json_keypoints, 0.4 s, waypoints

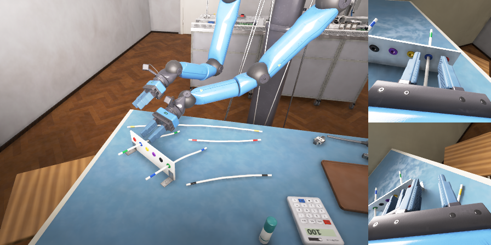R 683 -238 871, 90 -6 -42, -22 -91 -34, 36. L 750 -111 816, 95 -5 -32, -6 -100 0, 36. Camera 1132 404 1347, -60 -53 -60, -66 75 0
{"right": {"points": [574.2, -230.7, 921.9, 688.9, -212.5, 880.9, 676.7, -263.2, 861.9]}, "left": {"points": [635.9, -104.4, 854.1, 748.0, -138.9, 816.1, 751.1, -82.5, 816.2]}}

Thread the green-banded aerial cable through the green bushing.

{"right": {"points": [574.0, -230.6, 921.8, 688.7, -212.3, 880.9, 676.6, -263.0, 861.9]}, "left": {"points": [640.4, -103.8, 845.5, 752.3, -138.7, 807.3, 755.6, -82.3, 807.3]}}
